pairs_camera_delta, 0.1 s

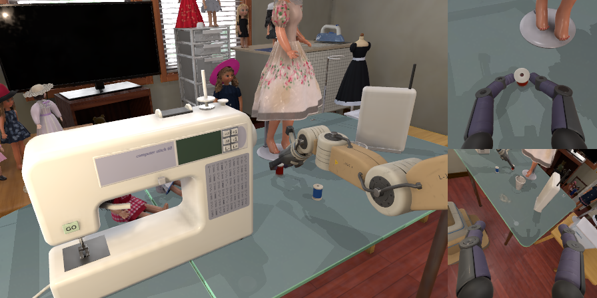R 924 -201 763, -73 44 52, 16 -62 76, 126, tips 0 -74 146, 0 74 147. L 187 56 995, -19 35 92, 95 -16 26, 21, tips 0 19 146, 0 -19 147. Camera 1299, -4 -91 -40

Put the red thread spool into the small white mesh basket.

R: position x=+0 y=+0 z=+0 rotation rx=+0.1 ry=+0.0 rz=+0.0 | L: position x=+0 y=+0 z=+1 grip=-9 thumb thumb_x=+0 thumb_y=-5 thumb_z=+0 index index_x=+0 index_y=+5 index_z=+0
